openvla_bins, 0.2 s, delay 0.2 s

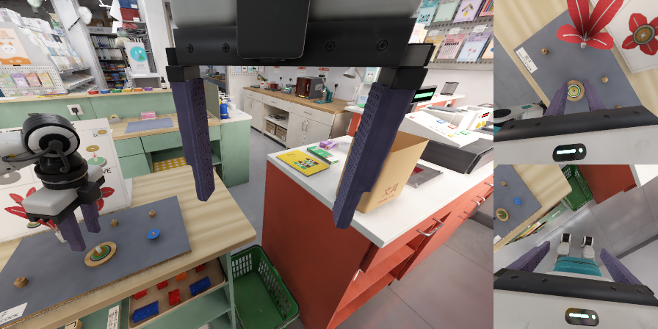R 22 33 186, 0 87 50, 96 13 -23, 128. L -380 171 432, -21 85 49, -3 -50 86, 40. Base. Camera 431, 0 -87 -50

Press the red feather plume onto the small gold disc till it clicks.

128 128 128 128 128 128 255 123 127 130 128 122 142 79 128 128 128
